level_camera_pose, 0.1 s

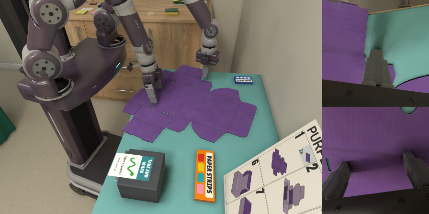R -45 582 756, 17 98 -3, 18 0 98, 94. L 189 577 880, -1 100 0, 87 0 -49, 0. Base. Camera 599, -3 66 75, 100 4 0
R489646439517598497518500598094 L547644470499600500587500451000 B500500500

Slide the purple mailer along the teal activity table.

R489646439517599497518500598094 L547647470
